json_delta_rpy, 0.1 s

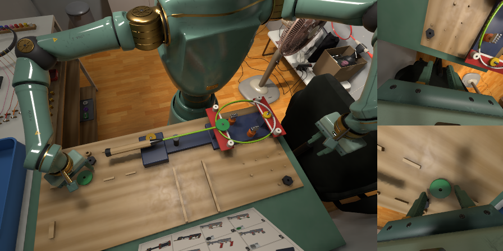R 339 -609 47, 0 1 -100, 55 -83 -1, 67. L 576 168 193, 0 1 -100, -100 1 0, 35. Base. Camera 631 -325 733, -45 21 -87, 37 93 3

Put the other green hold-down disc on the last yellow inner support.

{"right": {"position": {"x": 0.8, "y": 0.6, "z": -5.0}}}
